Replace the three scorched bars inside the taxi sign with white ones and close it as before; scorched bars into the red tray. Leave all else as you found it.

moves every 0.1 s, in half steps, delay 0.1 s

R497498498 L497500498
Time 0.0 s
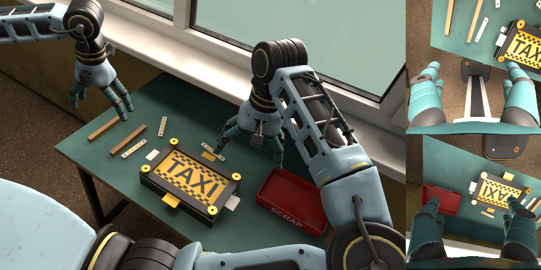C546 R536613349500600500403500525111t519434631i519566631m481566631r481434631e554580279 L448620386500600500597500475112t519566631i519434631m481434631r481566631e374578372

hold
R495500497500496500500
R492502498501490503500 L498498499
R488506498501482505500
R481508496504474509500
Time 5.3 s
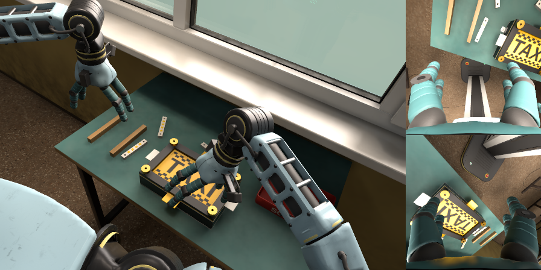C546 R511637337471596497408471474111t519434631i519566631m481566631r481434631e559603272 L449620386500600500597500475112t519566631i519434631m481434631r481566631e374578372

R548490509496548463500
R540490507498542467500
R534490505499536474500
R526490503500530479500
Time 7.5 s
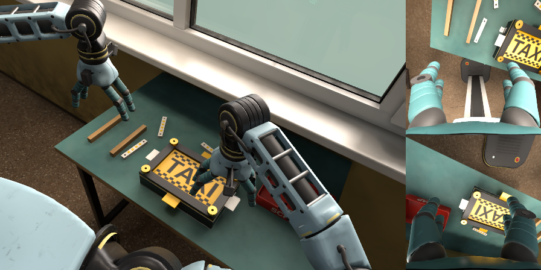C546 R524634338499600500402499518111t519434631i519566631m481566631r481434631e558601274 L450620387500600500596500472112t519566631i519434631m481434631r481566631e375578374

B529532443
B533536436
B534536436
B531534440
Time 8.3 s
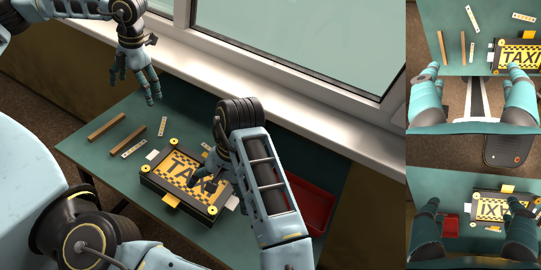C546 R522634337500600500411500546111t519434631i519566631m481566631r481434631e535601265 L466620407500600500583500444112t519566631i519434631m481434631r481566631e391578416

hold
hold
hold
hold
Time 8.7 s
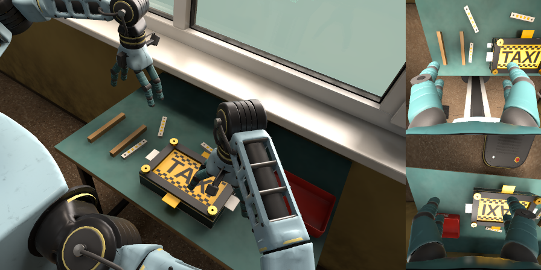C546 R523634337500600500411500547111t519434631i519566631m481566631r481434631e535601264 L467620406500600500583500444112t519566631i519434631m481434631r481566631e392578417

hold
hold
R502516513500528500500t500502500i500498500m500498500r500502500 L500506488500528500500t500498500i500502500m500502500r500497500
R507536527500556500500t500512500i500488500m500488500r500512500 L505516480500558500500t500488500i500512500m500512500r500488500
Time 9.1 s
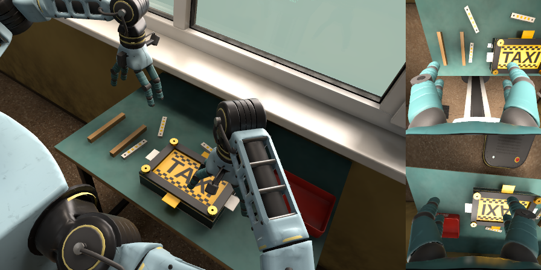C546 R523634337500600500412500547111t519434631i519566631m481566631r481434631e535601265 L467620406500600500583500444112t519566631i519434631m481434631r481566631e392578417

R513558537501578498500t500512500i500488500m500488500 L509526468500592500500t500488500i500512500m500512500r500488500
R513570537501578498500t500511500i500489500m500489500r500511500 L512530463500612500500t500489500i500511500m500511500r500489500
R508566526501556498500t500511500i500489500m500489500r500511500 L511532456500624500500t500489500i500511500m500511500r500489500
R502554513t500511500i500489500m500489500r500511500 L512534454498628499500t500489500i500511500m500511500r500489500
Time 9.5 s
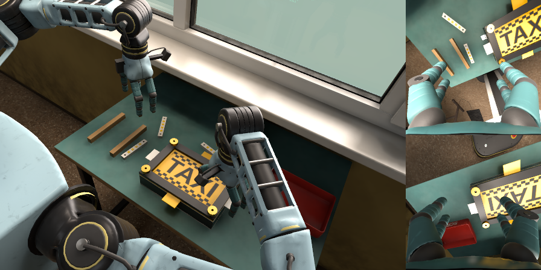C546 R525645343500600500439500580089t519448631i519553631m481553631r481447631e536601268 L469625401499600500540501408089t519552631i519447631m481447631r481553631e395582418

R498534503t500511500i500489500m500489500r500511500 L511534453498630499500t500489500i500511500m500511500r500489500e523524499
Rt500511500i500489500m500489500r500511500 L512534454498630499500t500489500i500511500m500511500r500489500
R497506498t500511500i500489500m500489500r500511500 L512534454500630500500t500489500i500511500m500511500r500489500
Rt500511500i500489500m500489500r500511500 L512534454500630500500t500489500i500511500m500511500r500489500
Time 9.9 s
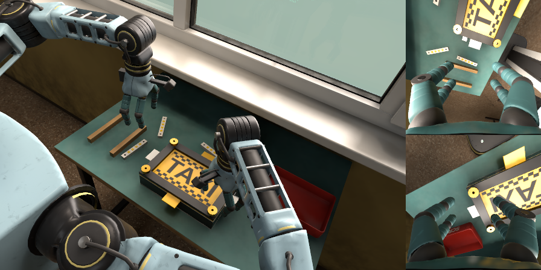C546 R526650344500600500445500584061t519462631i519540632m481540632r481460632e537602269 L472631393500600500463500407062t519538631i519460632m481460632r481540631e399586418

Rt500505500i500490500m500490500r500511500 L511534456498630499500t500495500i500511500m500511500r500490500
Rt500504499i500495499m500495499r500505499 L511534456498630499500t500495500i500505500m500505500r500495500
L511534456498630499500t500498499i500502499m500502499r500498499
Rt500509498i500489497m500489497r500510497 L512536454500628500500t500491498i500511497m500511497r500489497
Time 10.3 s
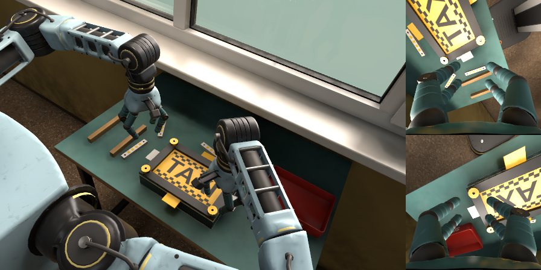C546 R526651344500600500445500584043t519471631i519530631m481530631r481470631e536602269 L474637385500600500408500461043t519529631i519470632m481470632r481530632e405591417

Rt500501500i500499500m500499500r500501500 L512542459500618500500t500499500i500502500m500502500r500498500
Rt500507499i500487498m500487498r500513498 L511550465500600500500
Rt500497501i500503501m500503501r500497501 L504552477498566499500i500497501m500497501r500503501
L500546488
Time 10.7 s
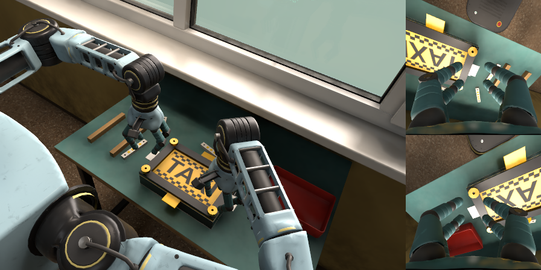C546 R526651344500600500445500584029t519476630i519522630m481522630r481477630e536602269 L477645378500600500404500528038t519527631i519473631m481473631r481527631e410597415

Rr500494501 L498530496
L498516499501502498500
Rt500499500
hold
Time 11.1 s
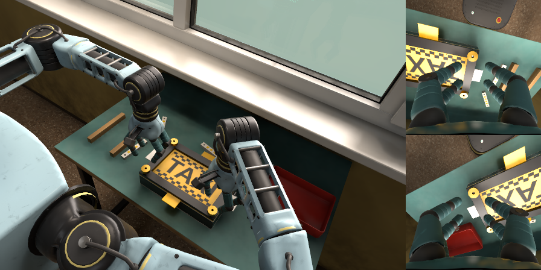C546 R525651344500600500445500584039t519472631i519528631m481528631r481472631e537602269 L477650377500600500407500536039t519528631i519472631m481472631r481528631e411600415

L497500501500500500500
hold
hold
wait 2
L497498498
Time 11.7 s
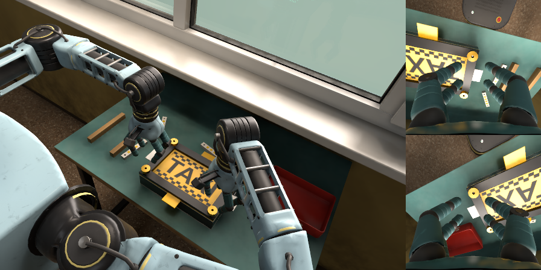C546 R526651344500600500445500584040t519472631i519528631m481528631r481472631e537602269 L477651377500600500407500537039t519528631i519472631m481472631r481528631e411600415

L495498497
hold
hold
hold
R497524501 L499526497
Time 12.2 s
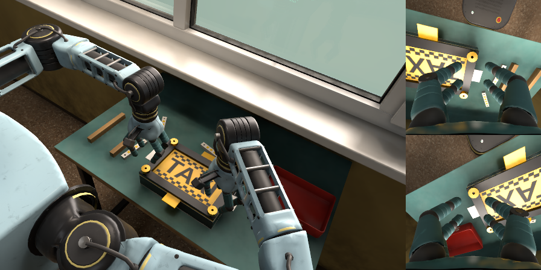C546 R526651344500600500445500584040t519472631i519528631m481528631r481472631e537602269 L477651377500600500407500537039t519528631i519472631m481472631r481528631e410600415

R497548501 L500550496e505518499
R499558502 L500560496e505522499
R498548499 L499550497e503516499
R498534499 L498534499e500512500
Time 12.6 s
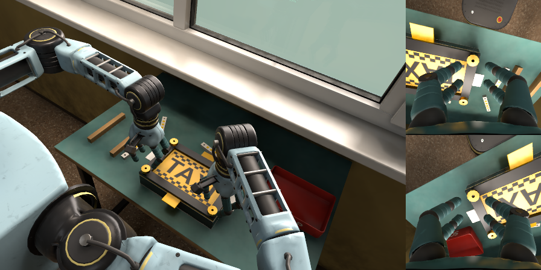C546 R526657344500600500445500584040t519472631i519528631m481528631r481472631e537603269 L477657376500600500407500536039t519528631i519472631m481472631r481528631e411603415

R497522498e500504500 L497522501e501512498
L497510501
hold
L497502498
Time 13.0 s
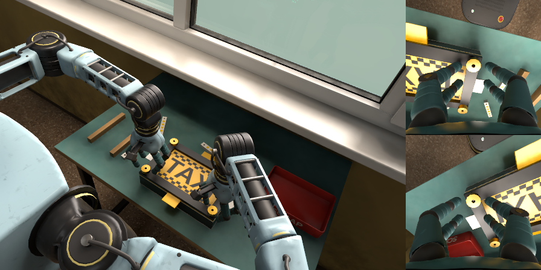C546 R526662344500600500445500584040t519472631i519528631m481528631r481472631e537604269 L477662377500600500407500537039t519528631i519472631m481472631r481528631e411605415

hold
hold
Rt500506500i500494500m500494500r500506500 L497498501500498500500t500494500i500506500m500506500r500494500
R497500501500496500500t500505499i500495499m500495499r500505499 L497498501500494500500t500496499i500506499m500506499r500494499
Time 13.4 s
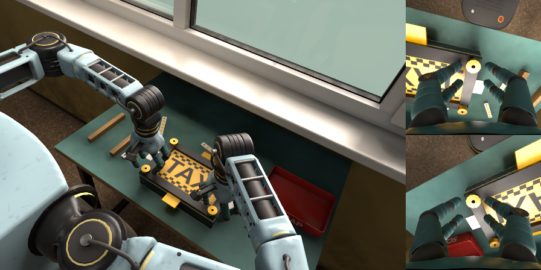C546 R526662344500600500445500584039t519472631i519528631m481528631r481472631e537604269 L477663376500600500407500537039t519527631i519472631m481472631r481528631e411605415

R497500501500490500500t500516495i500475492m500475492r500525492 L497498501500490500500t500483494i500526491m500526491r500475491
R496498502500478500500t500504500i500496500m500496500r500504500 L496500500500478500500t500495500i500505500m500505500r500495500
R492498507500440500500t500501502i500502502m500499502r500501502 L488500500500440500500t500501502i500497502m500501502r500499502
R485498510500400500500t500504500i500491498m500496500r500504500 L481500501500398500500t500494499i500511497m500506499r500495499
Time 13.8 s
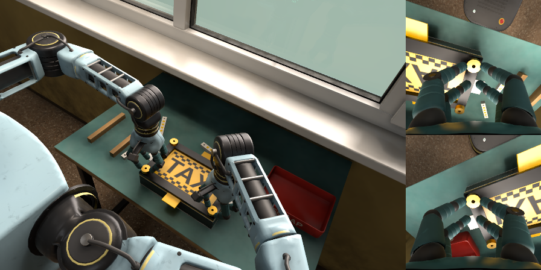C546 R525662345500600500438500578023t519480630i519520630m481515629r481486629e537604269 L477662376500600500404500527022t519520630i519481630m481487629r481514628e411605415

R480498511500370500500t500520491i500468484m500471485r500529485 L476500498500370500500t500478490i500534482m500530483r500470484
R477498508500360500500t500533479i500452464m500455464r500545464 L475498495500358500500t500467479i500547462m500543463r500457464
R476498502500358500500t500533480m500464470r500536470 L475498491500356500500t500470482i500545466m500532473r500467473
R473498499500358500500t500530484i500456468m500469476r500531476e501496507 L479498488500354500500t500471485i500544469m500530477r500470477
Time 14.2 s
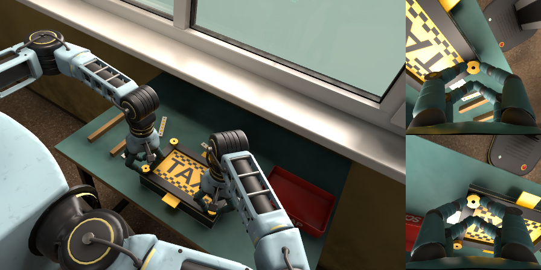C546 R523663346500600500401500514017t519484629i519518630m481505626r481495626e537604271 L474663376500600500412500453017t519516629i519483630m481496625r481505626e409605417

R473498494500358500500t500527486i500457470m500471478r500529478e500496500 L481500485500354500500t500475487i500543470m500529478r500471478
R478504490500356500500t500520490i500468479m500473481r500527481e498500496 L485504482499356502500t500480490i500534477m500527480r500473480
R480504486499356502500t500518492i500471483m500477485r500523485e497502489 L489506480499356502500t500483492i500531481m500524484r500476484
R482504483499358502500t500515493i500474485m500479487r500520487 L492506477499356502500t500485494i500528484m500521487r500479487
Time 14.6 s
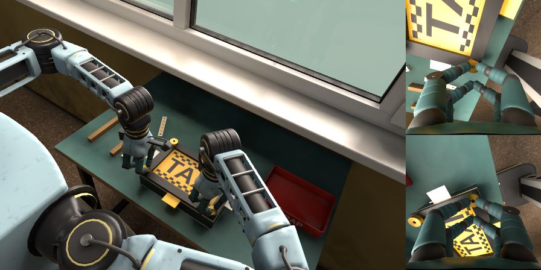C546 R519662345501600500425500433006t518488627i519511628m481505626r481495626e538603272 L472662373501600500480500402007t519512627i519488628m481496626r481505626e408604417

R487504479499358502500t500513495i500478488m500483490r500517490 L498506476499356502500t500486495i500526486m500519489r500481489
R491506479501358503500t500510496i500482491m500486493r500513493 L502506476498356503500t500488496i500523488m500516491r500483491
R497506477501356503500t500508498i500485493m500489495r500510495 L507506479498356503500t499491497i500520490m500513493r500486493
R499506477501356503500t500506498i500487494m500492496r500508496 L511506481498356503500t499494498i500515493m500508496r500491496
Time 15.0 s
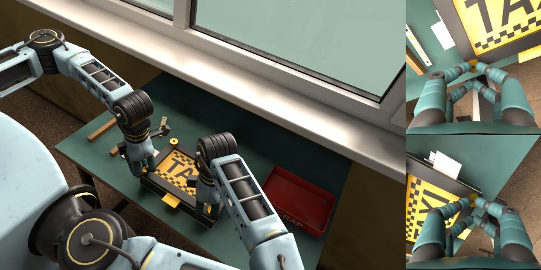C546 R517661342501600500503500400006t518488628i519511628m481506627r481495627e537604269 L472661370501600500563499422007t519511628i519488629m481495627r481506627e410603416

R506506478499358502500t500504499i500490496m500494497r500506497 L513506485499356502500t499498499i500509496m500504498r500496498
R509506480499358502500t500502500i500493498m500497499r500503499 L516506488499356502500t500500501i500506498m500500501r500499500e520494486
R513506485497358501500t500500501i500495499m500499500r500501500 L518506492497356501500t500502501i500503499m500498501r500502501e516496488
R517506487496356502500t500499501i500497499m500501500r500499500 L522506498497354501500t500501501e516498488
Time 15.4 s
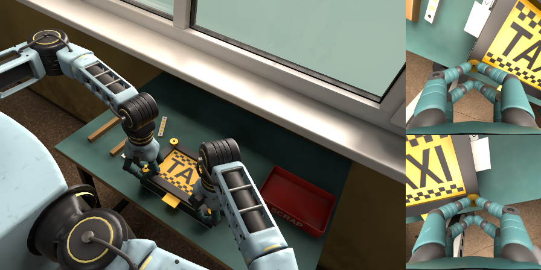C546 R519661339501600501578500437007t519488628i519511629m481506627r481494627e535606264 L475661368500600501600500499007t519512628i519489629m481494628r481507628e413602413

R518506492496356502500t500497501i500499500m500503501r500497501 L520508505497354501500t500501501i500502500e512500491
R521506496496356502500t500496502i500501501m500504502r500496502 L519508511497356501500i500501500m500499500r500501500
R520506502499358502500t500495502i500502501m500504502r500495502 L514508515498356499500i500502500
R519506506497358501500i500501501m500503501r500497501 L511508518498356499500m500501500
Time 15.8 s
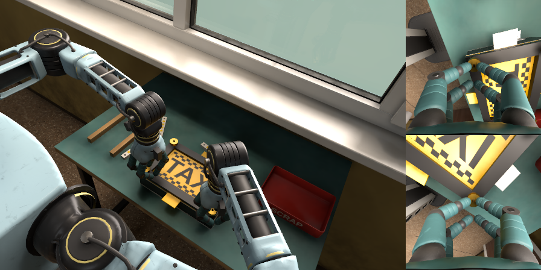C546 R523661338500600501598499520007t519488628i519512629m481510629r481491629e534606262 L479661369500600500564500576008t519513628i519489628m481492628r481509628e416601412

R516506512497358501500i500502501 L506508522500356500500t500500501i500503500r500499500
R514506515498356499500 L502508522498356499500i500503499m500502499r500498499
R511506518498356499500t500497501i500500501m500499499r500501499 L496508523498354499500
R505506519498364499500t500498501i500498500m500497499r500503499e509492521 L493508521499362497500t500501500i500502499m500499500r500501500e486502508
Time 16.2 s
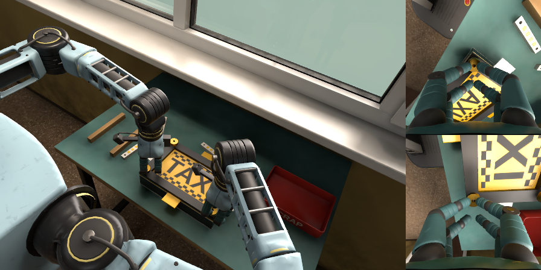C546 R526661340500600501548499587007t519488628i519512629m481512629r481488629e534606263 L480661373499600500482500598008t519513629i519489629m481493628r481508628e415600412

R502506513498406499500t500499501m500496499r500504499e506490517 L492508514500404500500t500502501i500500501m500497501r500502501e486496508
R501506505498452499500t500500501i500496498m500495498r500505498 L495508509500450500500i500499500m500496501r500503501
R500506500i500496499m500497499r500503499 L498508503t500500501i500503499m500501500r500499500
Rt500498501i500498500m500501500r500499500 Lt500498500i500507498m500506498r500494498
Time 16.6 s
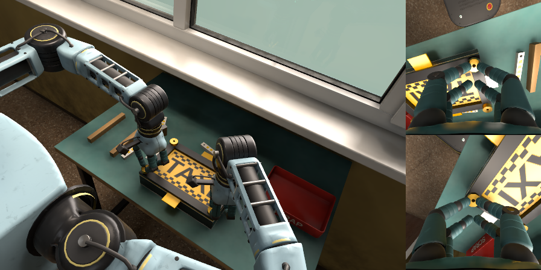C546 R526661342500600500498500600007t519488629i519512629m481508628r481493628e536605266 L479661375499600499434500576008t519513628i519489629m481491628r481510628e413599413

Rt500497501i500500501m500503501r500497501 Lt500497499i500508497m500508497r500493497
Rt500496501i500501500m500504501r500496501 L499508502501502498500m500505497
R498506499500504500500t500494502i500504501m500506502r500494502 L499508502501504498500t500501501i500503499m500499500r500501500
R499506497500506500500t500490502i500510502m500511502r500489502 L499508502501506498500t500507502i500493502m500488503r500511503
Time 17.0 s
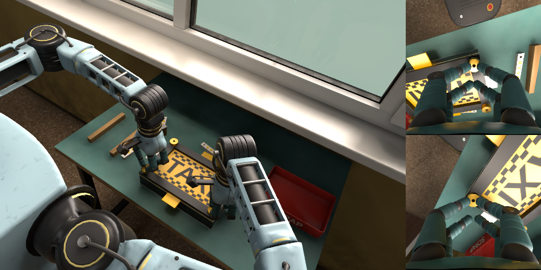C546 R526661342500600500497500600008t519488628i519512629m481510629r481490629e536604266 L479661375499600499434500575008t519513628i519489629m481494627r481507628e413599413

R499504497500512500500t500487502i500513502m500514502r500486502 L500506500501512498500t500512503i500487503m500482504r500518504
R499504495498524499500t500486503i500514503 L501506498501524498500t500513503i500485503m500483503r500516503
R498504492499562497500i500515503r500493501 L504506493501562498500t500515503i500483503
R495504485499604497500t500498500i500516503 L505504487501604498500t500511502i500492501
